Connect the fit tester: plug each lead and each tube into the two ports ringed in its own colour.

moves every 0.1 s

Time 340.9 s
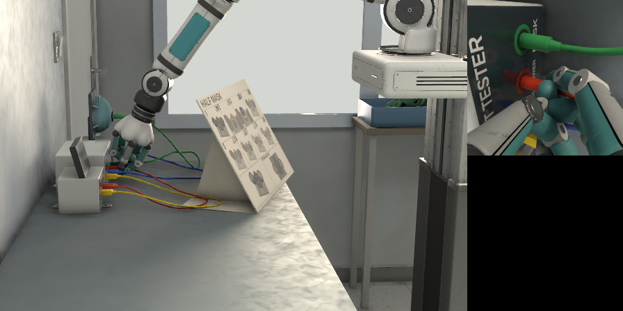C513 R428617739458591504561532428018t500531590i512499647m503508645r507492629l518504606e523484729

R504499500
R505499500
hold
hold
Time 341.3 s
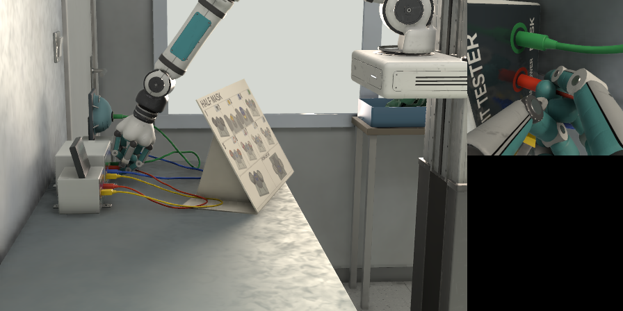C513 R429617738457590504561533428017t500531591i511497647m502507644r506492630l518504606e523483729

hold
Ri506498501m504505501r504494492
R502499501r505493490
hold
Ri506498500m504504500r505492490
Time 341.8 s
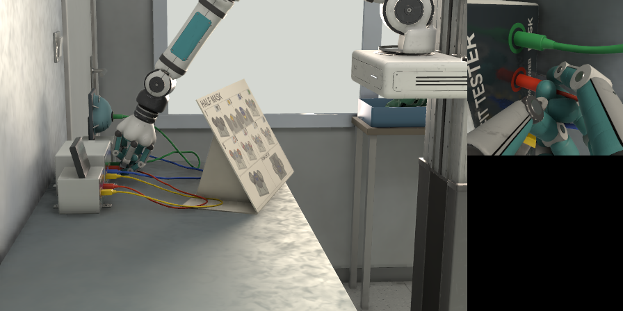C513 R430617739457590504562532428019t500531590i515496648m504511644r507492629l518504606e523483729

Rt500497509i506498500m505504500
Rm505503500
Rt500497510i505498500m505504500r504492490
Ri505498500m506505501
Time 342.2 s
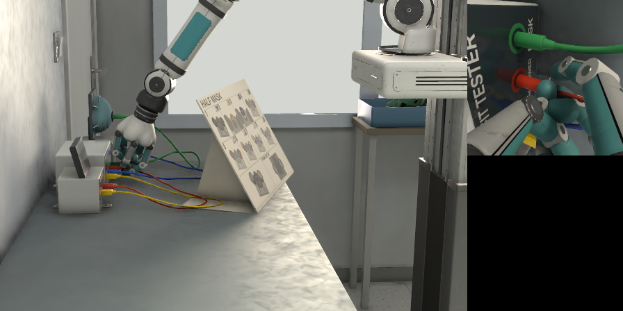C513 R430617739457590504561532428023t500532590i521494648m508514644r507492629l518504606e523483729

Ri505498500m506506502r504492490
Rt500496509i505498499m507507502
Rm506507502
hold
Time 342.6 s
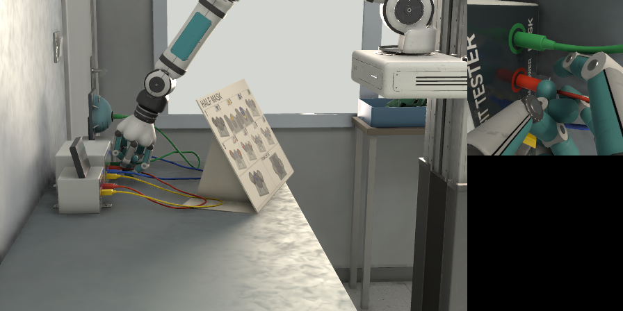C513 R430617739457590504561532428029t500531590i526492647m514520645r507492629l518504606e523483729

hold
R502495500500502499500t500497509
R503490499500505498500
R504483498499510497500t500497509
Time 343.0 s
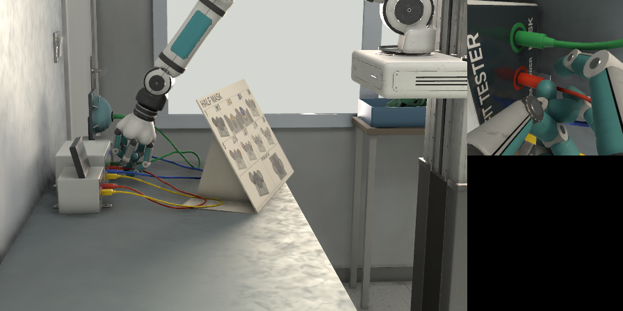C513 R430615738459591506559532426031t500531590i527492646m516523646r507492629l518504606e524481728

R505476497498514496500t500497510
R506467497498518495500
R508462498497522494500
R508460499497525495500t500496509
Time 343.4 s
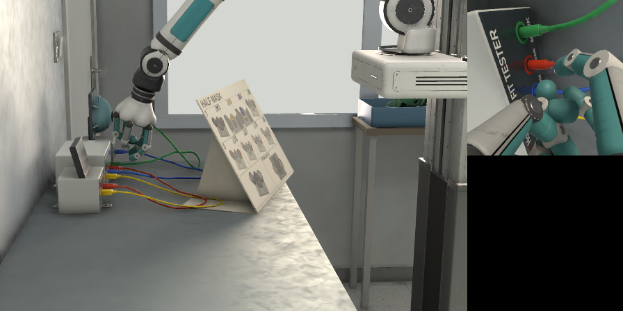C513 R433602737468594512540525412032t500532591i527492646m517523646r507492629l518504606e527473725

R509459500497526496500
R509458500496527496500
R510458500496527496500t500496509
R510458500496527497500
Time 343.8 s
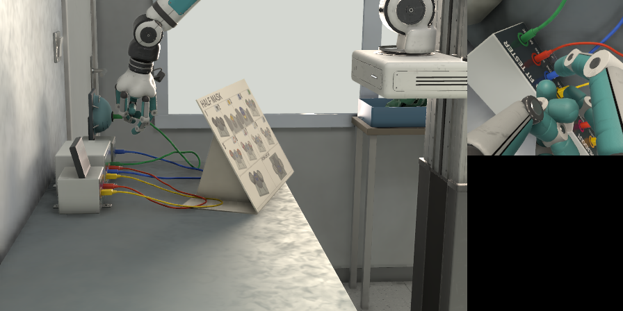C513 R436587737478596517509520402031t500531590i527491646m517523646r507492629l518504606e532464723

R511459501495527498500t500497510
R514461501495527499500
R518464501496526499500
R522469501496526500500
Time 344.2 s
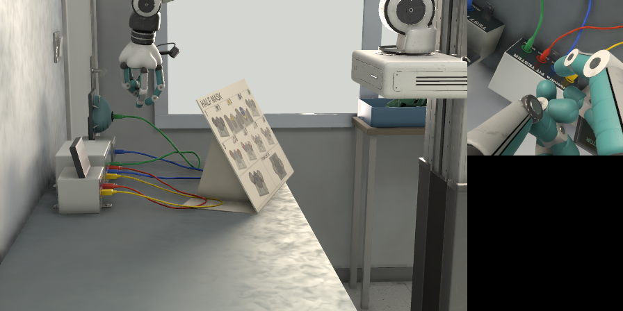C513 R441570737487597518470514406032t500532591i527491646m517523646r507492629l518504606e538455722

R526473501497527501500
R532478501497527501500
R537482500498527502500r504492490
R541486501499527503500
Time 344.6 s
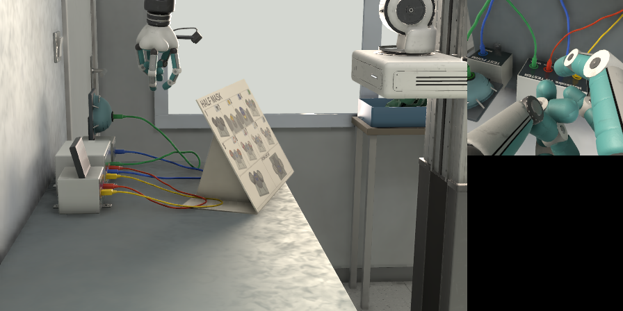C513 R456559737492598518431508428032t500532590i527491646m517523646r507492629l518504606e548445722

R544490500500527503500t500496509
R546492499501527503500
R546493499501527503500
R544493500501526503500t500497510
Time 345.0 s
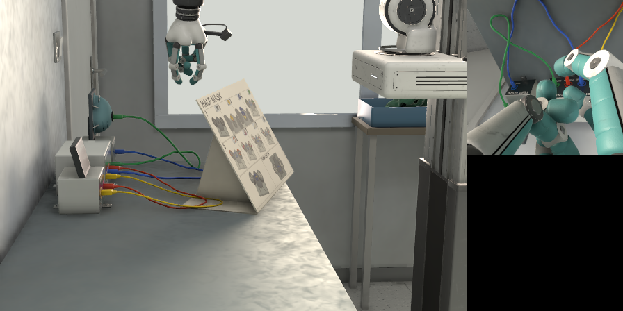C513 R475555737495598522408504461031t500531590i527491646m517523646r507492629l518504606e562436721

R542493500501524502500
R536494499501521501500
R528495499501517501500
R519496500501511501500
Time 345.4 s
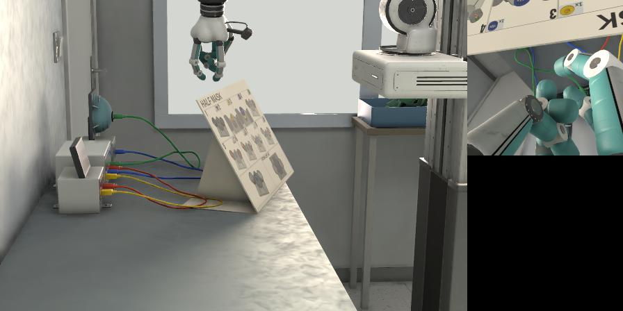C513 R490553737499597524400501491032t500532590i527491646m517523646r507492629l518504606e572430720

R513498500501507500500
R507499500t500496509
R503499501500501500500
hold
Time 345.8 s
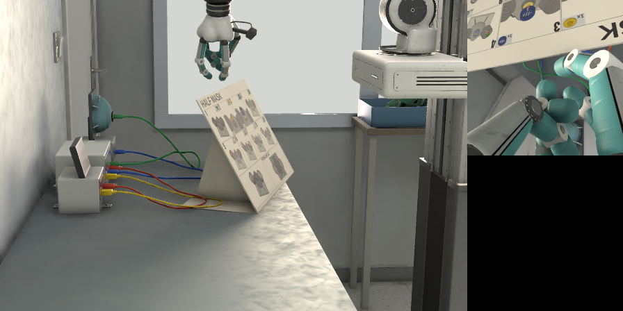C513 R493552736500597525400501498031t500531590i527491646m517523646r507492629l518504606e574430720

Rt500497510
hold
hold
Ri506498500m504505500
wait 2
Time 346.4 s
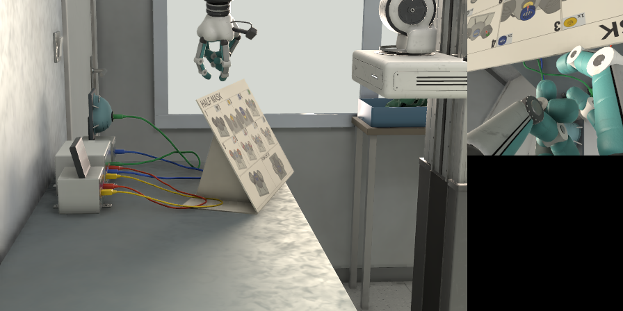C513 R493552736500597525400501497035t500531590i531490646m519527646r507492629l518504606e574430720

Rt500496509
hold
Rt500496509
Rt500497510
hold
Rt500497510
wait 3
Rt500496509
hold
Rt500496509
R502499501t500497510
hold
Rt500497510
hold
hold
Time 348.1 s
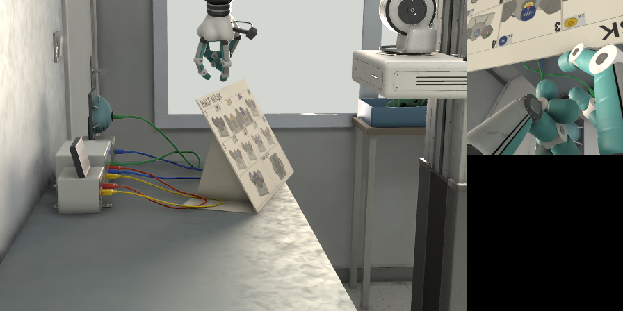C513 R493552736500597525400501497036t500532591i533490647m520528646r508492629l518504606e575430720

R501501501500500499500
R502504501499500497500
R503508501498500495500t500496509
R504511500498501494500
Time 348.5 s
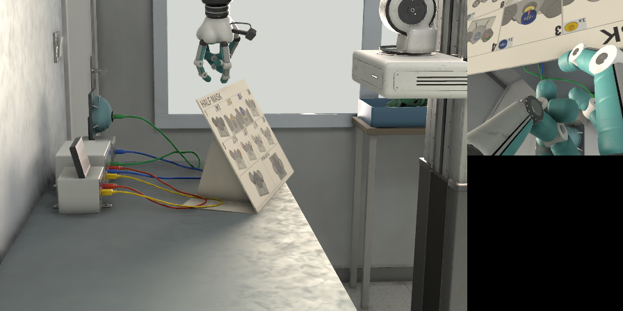C513 R494554736504597524400505497036t500531590i533490647m520528646r507492629l518504606e572431720

R506513500498501494500t500496509
R506514499499500495500t500497510
R507513499499500497500
R507512499t500497510
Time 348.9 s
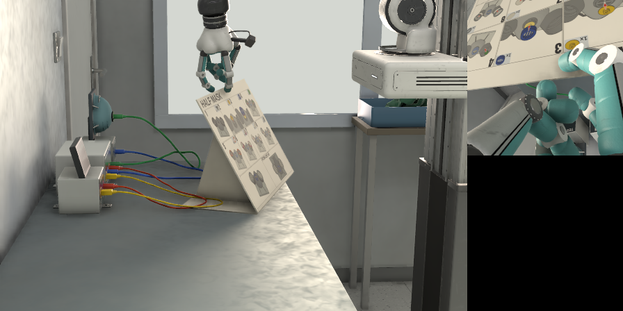C513 R496559736511597522401512498036t500531590i533490647m520528646r507492629l518504606e567433720

R507509500
R505507500
R503504500
hold
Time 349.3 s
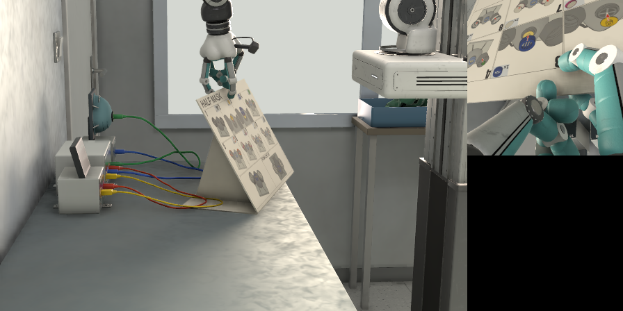C513 R498564735512597522401512498036t500531590i533490647m520528646r507492629l518504606e566434720

hold
hold
Ri494502501m497495501
hold
Rm497495501
